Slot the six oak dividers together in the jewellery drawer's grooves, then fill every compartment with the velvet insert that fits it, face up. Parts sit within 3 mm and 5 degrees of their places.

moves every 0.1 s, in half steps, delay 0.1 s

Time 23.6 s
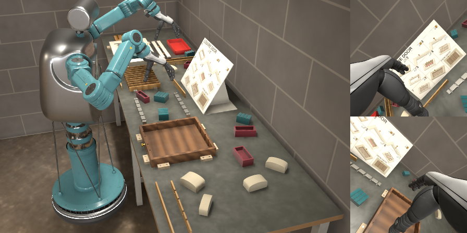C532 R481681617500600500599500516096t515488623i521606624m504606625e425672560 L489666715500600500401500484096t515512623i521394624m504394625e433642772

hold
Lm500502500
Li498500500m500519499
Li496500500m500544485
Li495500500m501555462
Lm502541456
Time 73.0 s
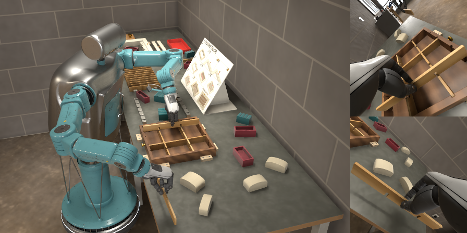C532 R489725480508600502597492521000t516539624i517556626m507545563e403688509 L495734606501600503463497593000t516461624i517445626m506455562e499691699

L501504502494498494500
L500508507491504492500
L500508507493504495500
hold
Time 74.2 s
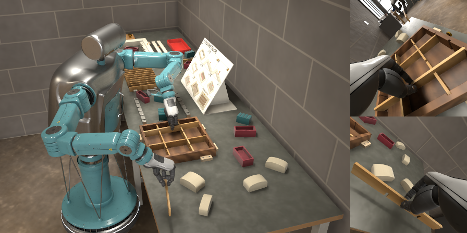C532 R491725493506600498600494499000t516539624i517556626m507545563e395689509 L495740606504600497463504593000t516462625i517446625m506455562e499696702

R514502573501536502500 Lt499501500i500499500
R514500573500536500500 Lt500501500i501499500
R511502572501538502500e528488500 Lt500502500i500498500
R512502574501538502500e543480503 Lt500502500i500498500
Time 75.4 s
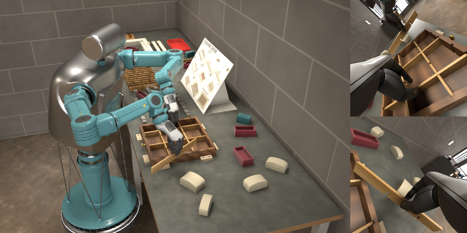C532 R499726539500600495570496428000t516539625i516555625m507545563e423681515 L495734607504600497461504592008t516470625i515436625m506457571e499692702

R512500574502536503500e582476554 L515444574498470501500
R511500572501536502500e576470560 L519438593498462501500m500500501
R511500572499536503500e572462569 L521438605500458500500
R511500567499534503500e562456573 L521444613500456500500
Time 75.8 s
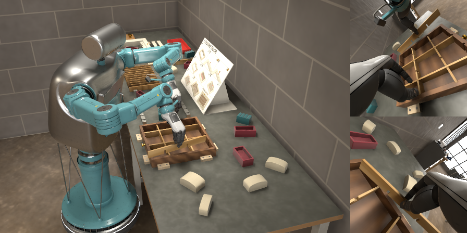C532 R502726555497600496548498413000t517539625i516555625m507545563e441676526 L499722622504600497443505582008t516470625i515436625m506457574e497686715

R510498561501532502500e548456567 L521452613500454500500
R509502548503524501500e536464558 L521472613500454500500
R507504533502516499500e524476542 L521490613503454501500
R503504517500508500500t501511496e513488523 L518498612503456501500
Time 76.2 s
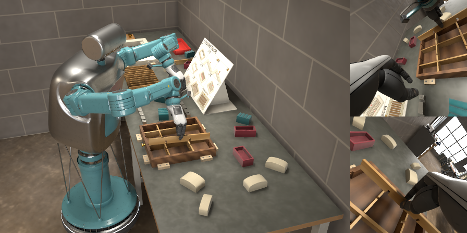C532 R504726568494600497528499404000t517539625i516555625m507545563e451668540 L503713646506600498419506559008t516470625i515436625m506457574e491680733

R500502504500504500500e507496508 L519500609500456500500
R500500500e503500501 L517500610500454500500
Re500500500 L518502612500454500500
L515500611502454499500
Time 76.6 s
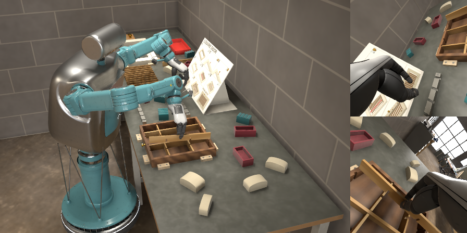C532 R504727570495600497523499403000t517539624i516555625m507545563e453666543 L507712669506600499405506529008t516470625i515436625m506457574e481681749

L513500610502456499500
L513500610500456500500
L513500610501454502500
Rt500510497 L513500610503454501500
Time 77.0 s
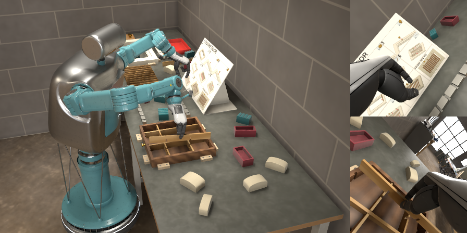C532 R504727570495600498524499403000t517539624i516555625m507545563e453666543 L510712693506600501400506497008t516470625i515436625m506457574e468684762

L510500610502456499500
L507500609502456499500
L507500609502454499500
L506500607500454500500
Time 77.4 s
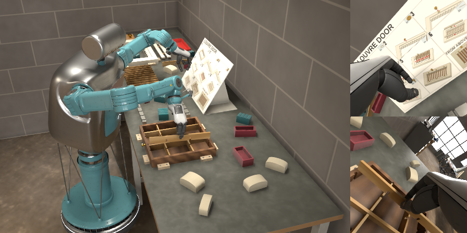C532 R504727570495600498524499403000t516539625i516555625m507545563e453666543 L513712717505600503407506464008t516470625i515436625m506457574e456687769

L505500608500456500500
L503500609502456499500
L500500608502454499500
L500500608502454499500
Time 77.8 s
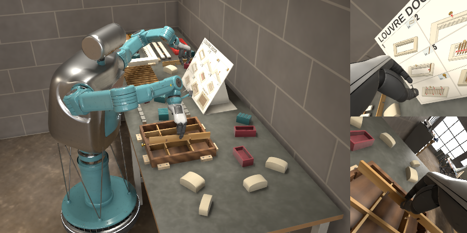C532 R504727570495600498524499403000t516539625i516555625m507545563e453666543 L514712740504600504424506436008t516470625i515436625m506457574e446689773

L500500608502456499500
L497500608502456499500
L496500606502454499500e490506503
L496500606502454499500e497506502
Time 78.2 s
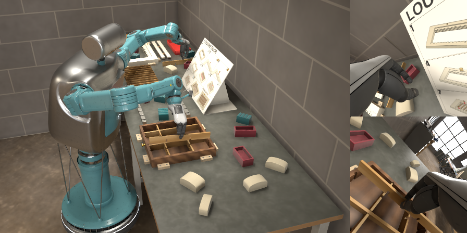C532 R504727570495600498524499403000t516539625i516555625m507545563e453666543 L514712763503600506449506414008t516470625i515436625m506457574e441690775

L496504606502456499500e501504502
L495516607502456499500e501500502
L495534607502456499500e503502501
L495548607502456499500
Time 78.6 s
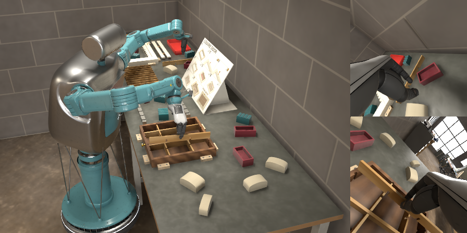C532 R504727570495600498524499403000t516539625i516555625m507545563e453666543 L512714786501600506480506402008t516470625i515436625m506457574e440691775

L494556605504456500500
L495558600504458500500
L496556590502462499500
L497546571502470499500
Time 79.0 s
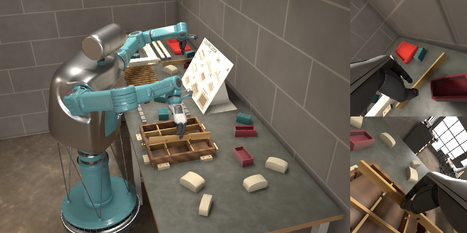C532 R504727570495600498524499403000t516539625i516555625m507545563e453666543 L511725808498600507512507401008t516470625i515436625m506457574e443691775

L498534549502480499500
Rt500511496 L501520525502490499500
hold
hold
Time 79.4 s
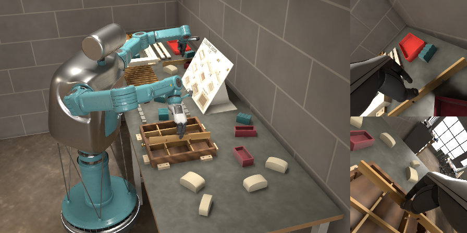C532 R504727570495600497524499403000t516539625i516555625m507545563e453666543 L510732820497600507529508404008t516470625i515436625m506457574e448692773

hold
R499512498505496501500e496500493 L502514499
R498522497510492501500e492502486 L501528497502500499500
R498522497e492498491 L501534497
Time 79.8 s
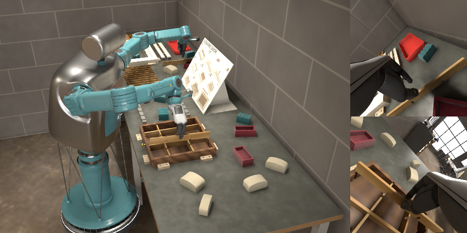C532 R504728570494600499525500403000t515539624i516555625m507545563e453666542 L510733820497600507529508404008t516470625i515436625m506457574e448692773

R499516498503500498500e498494501 L499534498
R501508502502504499500 L500532500
R500504500500508500500 L500524500t499496500i500503500
R500504500500512500500 L500516500t499494500i500505500
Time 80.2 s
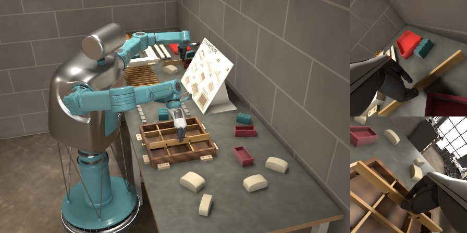C532 R504731570495600502526504403000t515539624i516555625m507545563e452666541 L510741819498600508529509405008t516470625i515436625m506457574e447692773

R502502499500512500500 L500510500
R502500499499510503500 Lt500494500i501505500
R501500502499508505500 Lt500495500i500505500
R504504502499500503500 Lt500495500i500505500
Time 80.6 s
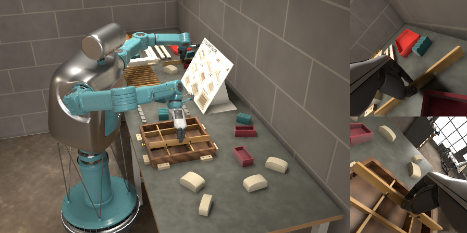C532 R504732569494600502518504402000t515539624i516555625m507545563e453666543 L510743819498600508529509405000t515464625i516442626m506457574e447693773

R505508501501490497500 Lt500498500i500505500
R502508499502488492500 L500500500t501495498i501505498
R502508499502492492500 L500498500t501491496i501508496m500500497
R501504497501494495500 L502486499t501488495i502510495
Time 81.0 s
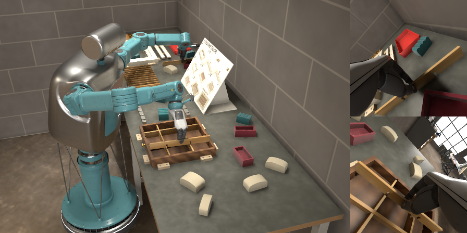C532 R504733570495600503522504402000t514540624i516555625m507545563e453667542 L510743819498600508529508405000t515462625i516445626m506457574e447693773

R501504495501494497500 L502468499t501489496m500500497
R503504494 L500448500m500500497
R501504495499496498500 L500436500m500500497
R500504500494498494500 L500438500m500500497
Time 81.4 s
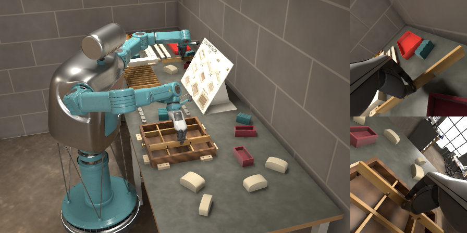C532 R505734569497600503525504403000t514539624i516555625m507545563e452667540 L510737819498600508529508405000t515461624i516445625m506456571e447692773

R499508505489502493500 L502450499
R499508505 L502472499500500500500m500500497
R499502503496502498500 L501490502
hold
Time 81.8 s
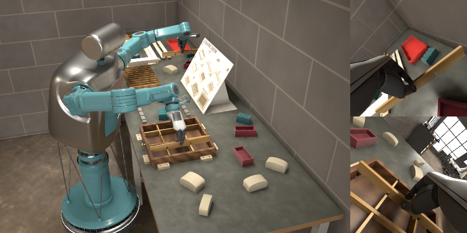C532 R504735569501600498525498403000t514539624i516555625m507545563e453668542 L511726819498600508529508405000t515461624i516445625m507456567e448691773

L500500500m500500497
R501502502 L498500497500502500500
R498508501 L489494488500512500500
R497516499498500501500 L477488476500524500500m500499499
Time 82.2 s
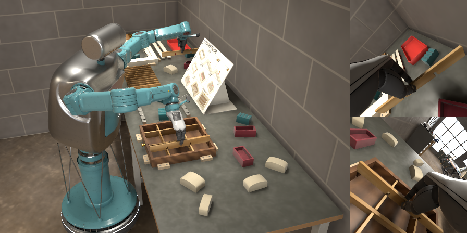C532 R504735569501600498525497403000t514539624i516555625m507545563e453668542 L510726819498600508528508404000t515461624i516445625m507456564e448691773

R500520500 L466480464499536498500e424510521
R505522501e507506508 L460476454497546499500e412518516
R503524501e505504504 L455474443497556499500
R500522500t502508498i501493498 L454472432498562501500
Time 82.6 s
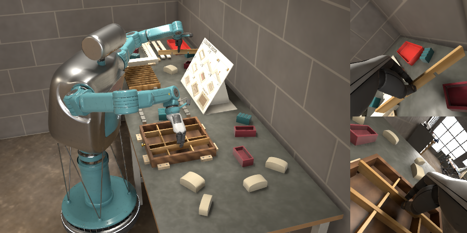C532 R504739570501600497525497403000t514539624i516555625m507545563e454669542 L504722812501600508504508400000t515461624i516445625m507455563e433693777

R499518498t501503499i500498499 L455472426498564501500
Rt500499500i500501500 L462474422498566501500
R500502500t500499500 L468476419496566500500
Rt500498500i500502500 L476478414496566500500e450524489
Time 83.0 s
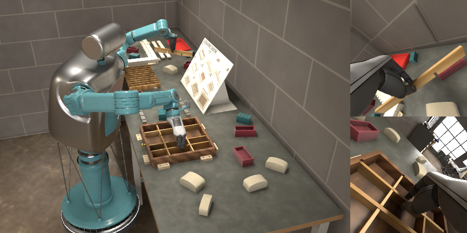C532 R504742569501600497525497403000t514538624i516556625m507545563e455670543 L495717797504600507459508409000t515461624i516445625m507455563e414696777

Rt500498500i499502500 L486480411497568499500e464528490
Rt500493500i499506500m500500502 L492484406498568501500
Rt501494500 L499486399497566502500
R500496500m500499507 L509490391497566502500
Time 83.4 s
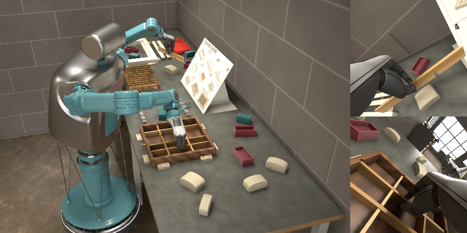C532 R504742570501600497525497403002t514535624i516559625m507545563e455670543 L491713778506600503421507439000t515461624i516445625m507455563e405701775

R500472500m500497506 L519494385497566502500e526504506
R499446498m499499507 L522496379498566501500e542506508
R498444492m499500505 L524498373498566501500
R496456486 L525498370497564502500
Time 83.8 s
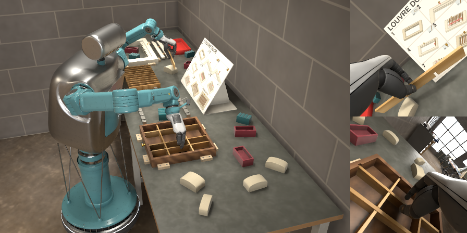C532 R504737569501600497525497403007t515531624i515563625m507543570e453668542 L494711754506600500402505481000t515461624i516445625m507455563e410701775

R496454477m500500502 L523498367497562502500
R495444471 L518500367497558502500
R493436467e467468482 L515500366498554501500
R492434466 L515500366498550501500t502490497
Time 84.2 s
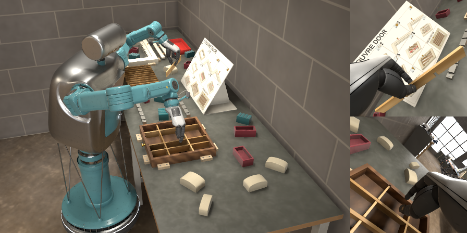C532 R503726565501600497525497403008t515531624i515563625m506543574e448663539 L498711727503600497403504526000t515461624i516445625m507455563e423696777

R492434466e464466486 L514502367498544501500
R492434466e461458492 L514502367497540502500
R493436467e464464493 L514502367498536501500
R493442472e470476492 L514504367498532501500
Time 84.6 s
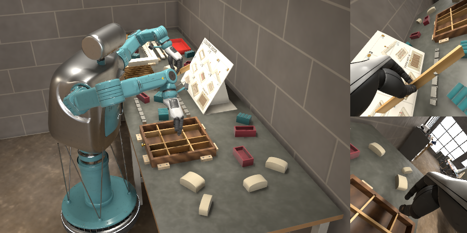C532 R502712558501600497525497403008t515531624i515563625m506543574e440655536 L500711699501600496417503556000t515461624i516445625m507455563e446689774

R496456477 L514506367498530501500e614464434
R497468483 L512508368498526501500e607466422
R498484492 L510510369500524500500e601472412
L508512369498522501500e592478403
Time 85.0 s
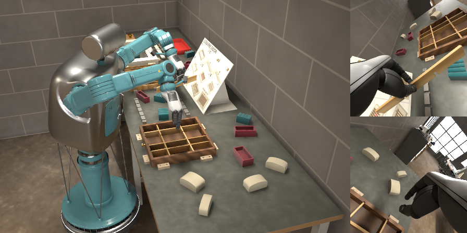C532 R500702553501600497525497403008t515531624i515563625m506543574e436652535 L503713671499600496431502573000t515461624i516445625m507455563e470682760

R500500500 L503514369498522501500e582486398
L501518370498520501500e572492392
L497520370500520500500e561496386
L494522370500520500500e551500383
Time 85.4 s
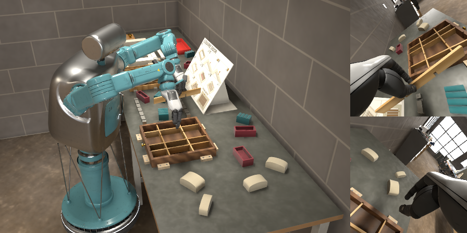C532 R500701552501600497525497403008t515531624i515563625m506543574e435652535 L503716643497600496444501583000t515461624i516445625m507455563e488678738

L491524372500518500500e539502383
L487528374498518501500e528508380
L487526381497518499500
L487526392497516499500
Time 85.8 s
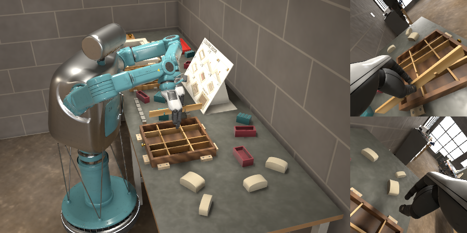C532 R500701552501600497525497403008t515531624i515563625m506543574e435652535 L500721616495600498457500590000t515461624i516445625m507455563e497678712

L489524416499512498500
L491520440500508500500
L496512470
hold
